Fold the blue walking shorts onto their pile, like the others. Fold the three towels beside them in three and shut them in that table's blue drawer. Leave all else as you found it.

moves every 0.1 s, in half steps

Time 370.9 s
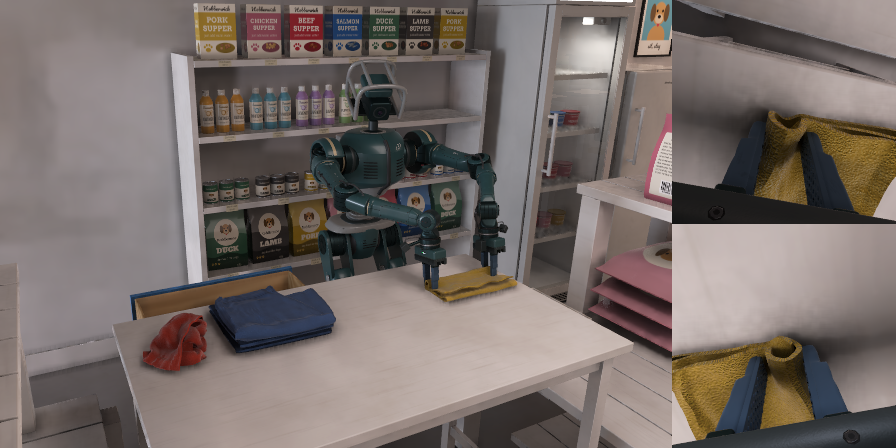C519 R580700690507599487456515588029e512639735 L632700716506599486545485412030e637626796

R500508500502500501495 L502508501503500500495
R501508498 L503508500
R501508498502500501494 L503510500504500501494
hold
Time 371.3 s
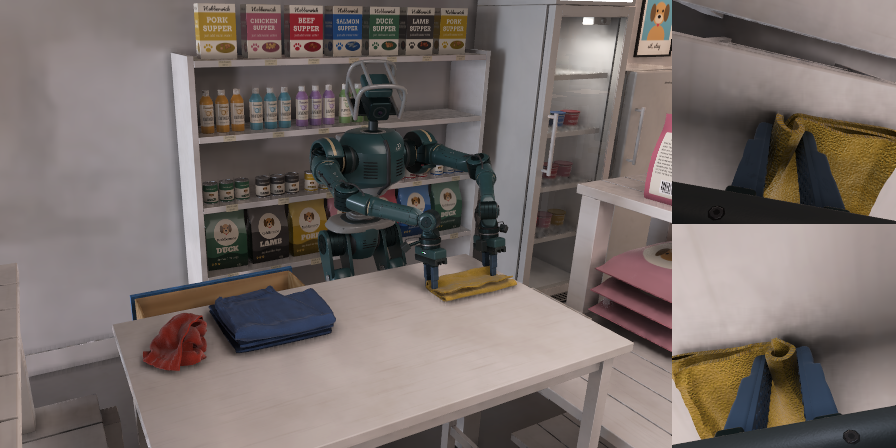C519 R580699689507599486456515588022e512639736 L633699716507599487545485412021e637626795

hold
R500508500502500501490 L502510501502500501490
R500508500502500501490 L502510501502500501490
R499510502503500502492 L500510503502500501493
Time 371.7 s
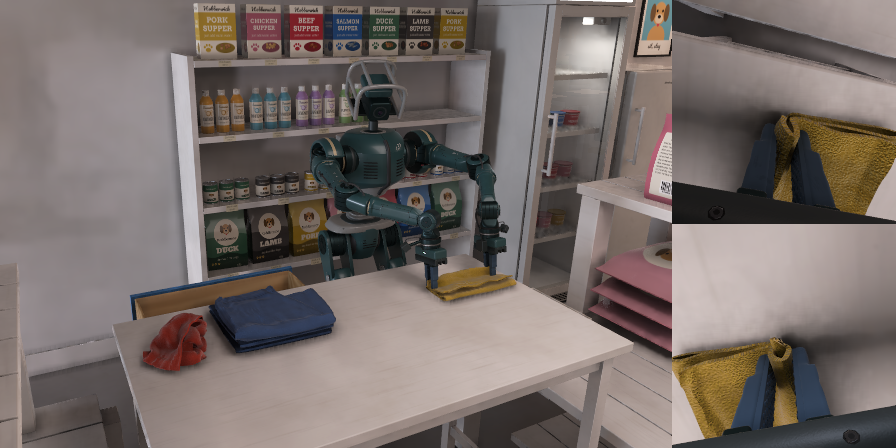C519 R580699689507599486456515588016e512639736 L633699716506599486545485412013e637626795

R499510502503500502492 L499510504503500500493
R499510502502498501493 L500512503503500500495
R499510502502498501493 L500512503
R499510502502500501494
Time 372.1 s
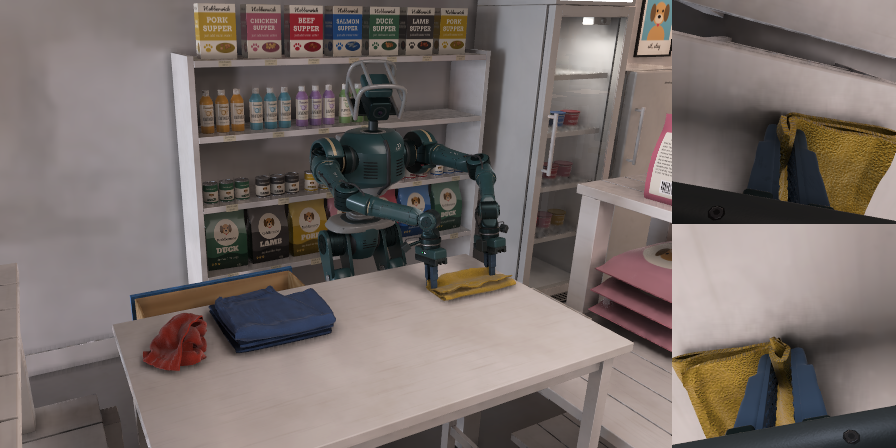C519 R580699689507599486456515588013e512639736 L633699716507599486545485412008e637626795

R499510502503500502500
hold
hold
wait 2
R500502500 L502504501
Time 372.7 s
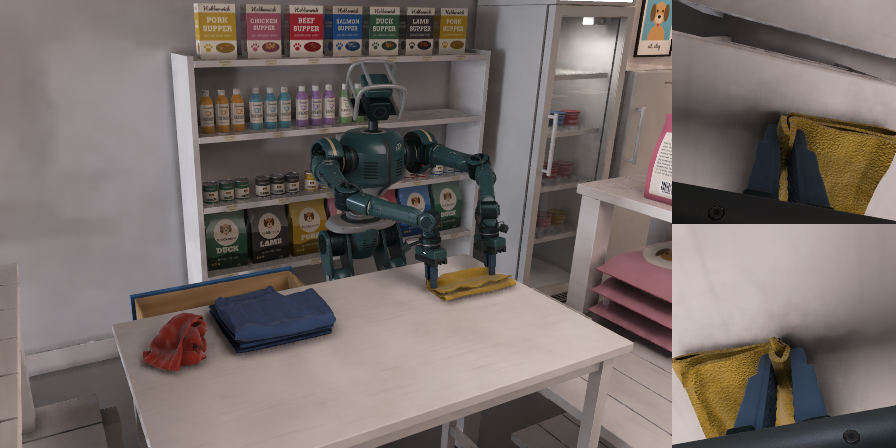C519 R580699689507599487456515588013e513639736 L633699716507599486545485412008e637626795

R501494498 L503496500
R502482497 L504484498
R503470495 L503470495
R502458494 L505458493
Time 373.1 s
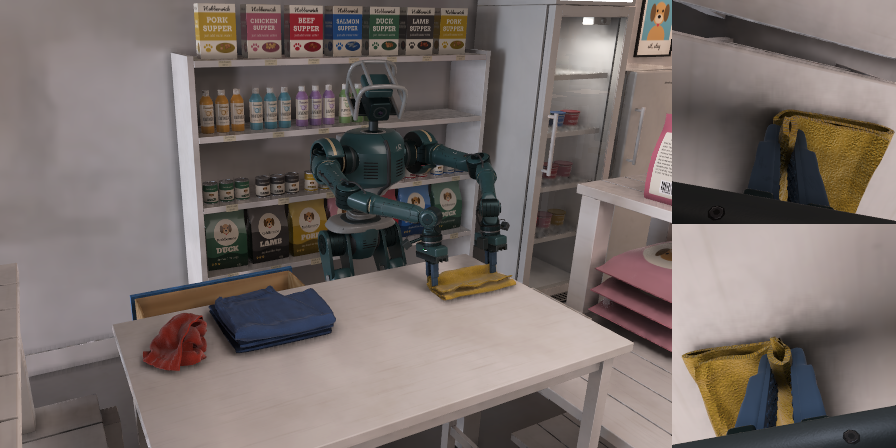C519 R581696688506599488456514589012e514637736 L633696715506599487545486412008e636625795

R502452494 L503452495
R501450496 L502450497
R502450497 L502448497
R501448498 L501450498
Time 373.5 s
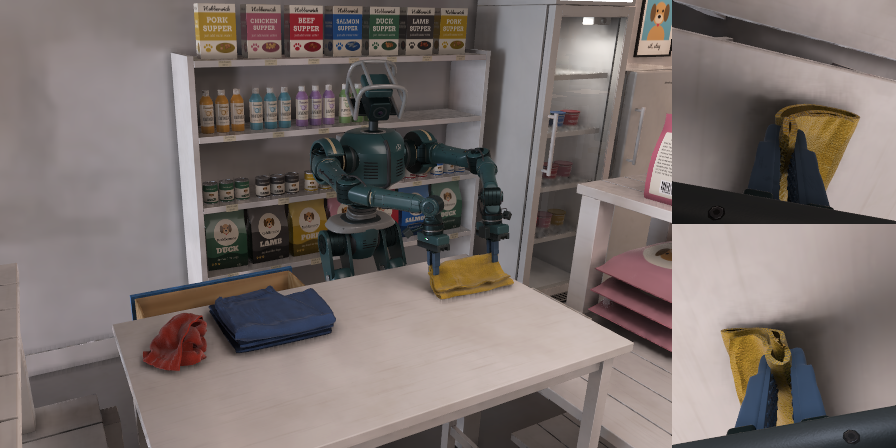C519 R581686688506599488456514589012e514632735 L634686714506599487545486412008e636620795

R501448498 L501448498
R501450498 L501452498
R500452500 L503452500
R498454503 L498454503502500501500
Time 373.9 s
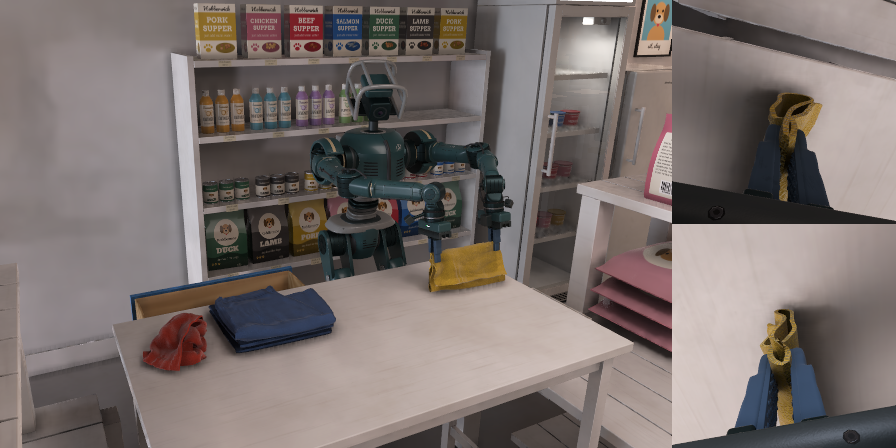C519 R581675687506599488455514588012e515626735 L634675714506599487544486412008e636615796

R493454510 L495452511
R490454517 L490454517
R487454525502500501500 L487454525
R484458530 L485458531502500501500e517462524
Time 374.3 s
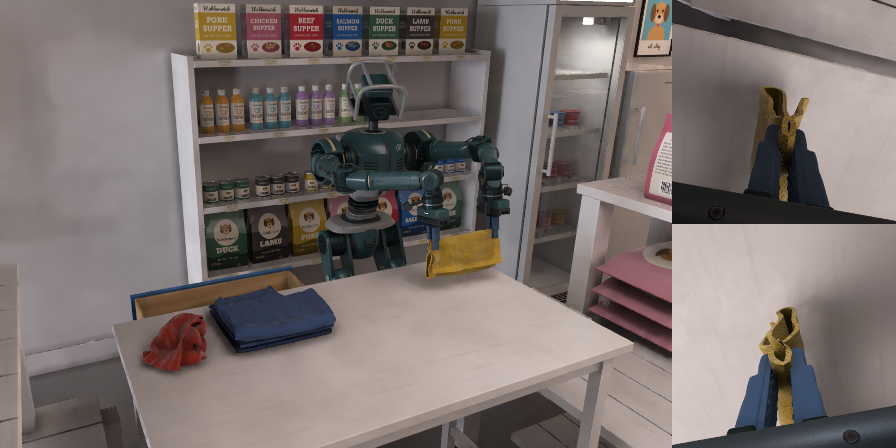C519 R579665691506599488455514589012e511622734 L632665718506599488544486411008e638609799

R483464534 L483464534
R480472535502500501500 L483472534
R480478535 L481478533502500501500
R482484536503500502500 L481482533
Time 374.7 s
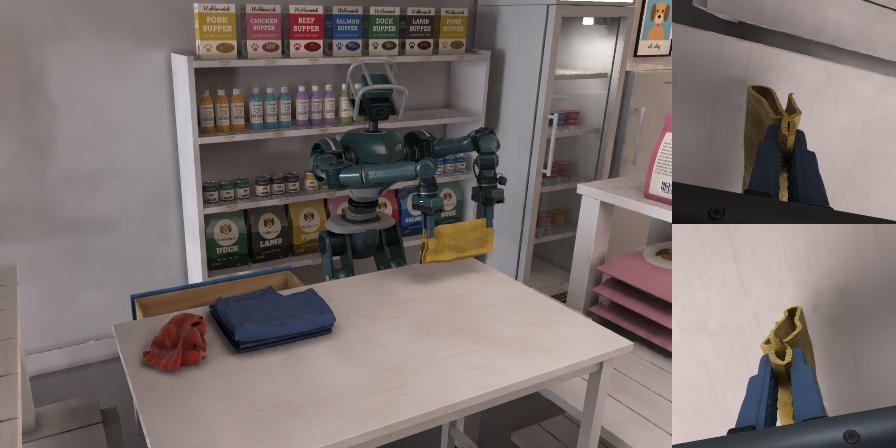C519 R576659698506599488455513589012e504620733 L628659725506599489545487411008e642603804

R482486536 L482486536502500501500
R480488538 L480488538503500502500
R478488541502500501500 L479488539
R477490543503500502500 L478490541
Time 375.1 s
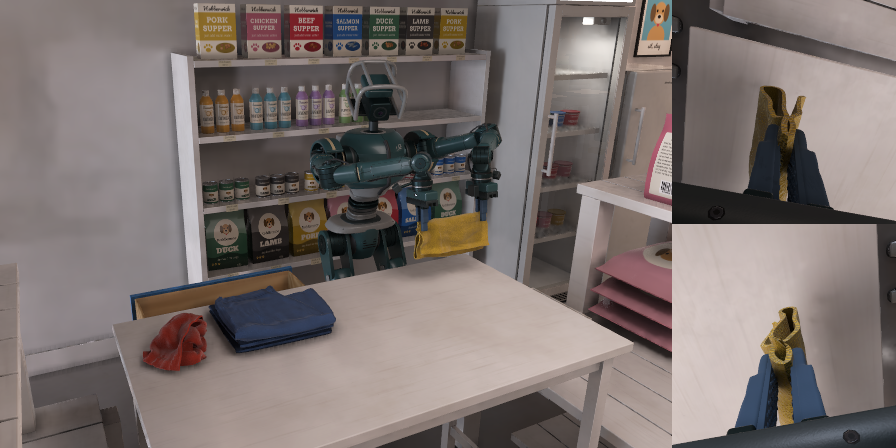C519 R572656706505599489455512589012e498619732 L624656733505599490545489411008e646600809

R476492544 L477492543
R477492545503500500500 L476492544503500500500
R475494546504500501500 L476494547504500501500
R476496544 L476496544
